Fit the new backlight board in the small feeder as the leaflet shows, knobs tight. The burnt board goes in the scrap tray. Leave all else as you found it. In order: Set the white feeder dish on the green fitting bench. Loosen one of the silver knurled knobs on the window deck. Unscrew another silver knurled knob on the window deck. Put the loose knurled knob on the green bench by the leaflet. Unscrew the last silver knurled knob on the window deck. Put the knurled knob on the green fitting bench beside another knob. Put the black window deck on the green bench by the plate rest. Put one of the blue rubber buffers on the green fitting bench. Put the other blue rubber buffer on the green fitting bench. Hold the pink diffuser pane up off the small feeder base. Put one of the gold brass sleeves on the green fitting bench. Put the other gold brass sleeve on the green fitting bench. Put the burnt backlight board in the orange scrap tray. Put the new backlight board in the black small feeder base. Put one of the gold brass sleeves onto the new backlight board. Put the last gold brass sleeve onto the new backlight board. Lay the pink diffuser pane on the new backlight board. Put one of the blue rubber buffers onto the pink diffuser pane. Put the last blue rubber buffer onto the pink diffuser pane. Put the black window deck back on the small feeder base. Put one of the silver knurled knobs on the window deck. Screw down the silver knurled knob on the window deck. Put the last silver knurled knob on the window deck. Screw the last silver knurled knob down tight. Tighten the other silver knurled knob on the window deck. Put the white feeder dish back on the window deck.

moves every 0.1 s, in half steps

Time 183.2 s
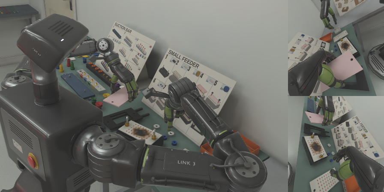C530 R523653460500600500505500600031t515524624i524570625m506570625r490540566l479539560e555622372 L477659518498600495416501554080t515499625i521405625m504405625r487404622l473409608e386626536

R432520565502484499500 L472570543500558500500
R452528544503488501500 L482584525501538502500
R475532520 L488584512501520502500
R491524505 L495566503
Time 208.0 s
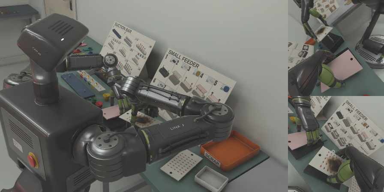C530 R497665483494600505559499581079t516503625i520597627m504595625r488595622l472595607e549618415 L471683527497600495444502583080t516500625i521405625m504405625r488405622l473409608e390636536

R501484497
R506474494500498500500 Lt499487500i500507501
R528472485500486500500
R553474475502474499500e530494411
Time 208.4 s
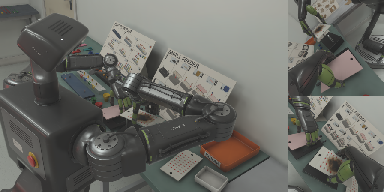C530 R500661482494600505556500583079t516502625i520597627m504595625r488595622l472595607e550616411 L471683527497600495444502583080t516499624i521405625m504405625r488405622l473409608e390636536

R577482462502464499500
R590490456502456499500t498531497r501493501
R596494455503452501500
R598496456502452499500
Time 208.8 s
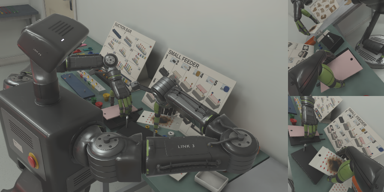C530 R518659473492600504528499596079t515503625i520597627m504596625r488595622l472595607e556620383 L472683527497600495444502583080t516499624i521405625m504405625r488405622l473409608e390637536

R598496456503452498500
R596496455503450498500i500488502r500494500
R596496455503450498500
R596496457503452498500e491506463 Le500500500
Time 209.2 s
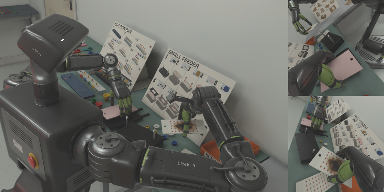C530 R539659463492600503493497600079t515503625i520597627m504596625r488596622l472595607e553624364 L472683527497600495444502583080t516499624i521405625m504405625r488405622l473409608e390637535

R596498457502452499500 Lt498487501m501504500
R595496460502452499500
R598496468502452499500
R600496483503456498500
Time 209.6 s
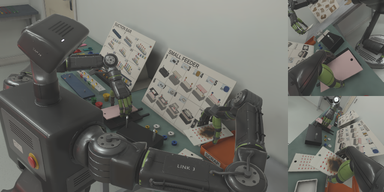C530 R558659456491600501463496593079t515503625i520597627m504596625r488596621l472595607e553625365 L472683527496600495444502583080t514500624i521405625m504405625r488405622l473409608e390637536

R597498508502464499500
R588500532500474500500 Lt501487501
R570516553499486498500e505492615
R552538562e497498613
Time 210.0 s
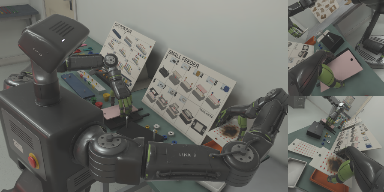C530 R580661460489599501442493581079t515503625i520597627m504596625r488596621l472595607e556625385 L472683527496600496444502583080t515500625i521405625m504405625r488405622l473409608e390636536

R533558550e490516586
R518572529r500492501e490524553
R507564512501500497500
R501546502
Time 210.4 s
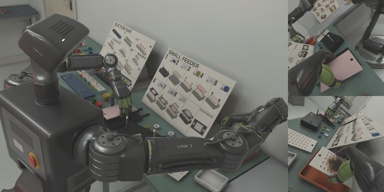C530 R586675467490600500442494581079t515503625i520597627m504596625r487596622l472595607e554629398 L472684527496600495444502583080t515500625i521405625m504405625r488405622l473409608e390637536

R498520501
hold
hold
hold
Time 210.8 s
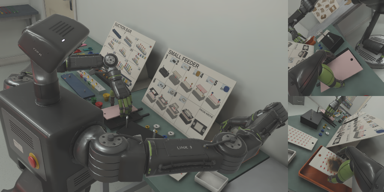C530 R586678468491600501442494581079t515503625i520597627m504596625r487596622l472595607e554631398 L472683527496600495444502583080t515500625i521405625m504405625r488405622l473409608e390636536

L499498498
hold
R497496499
R496496500
Lt502487501
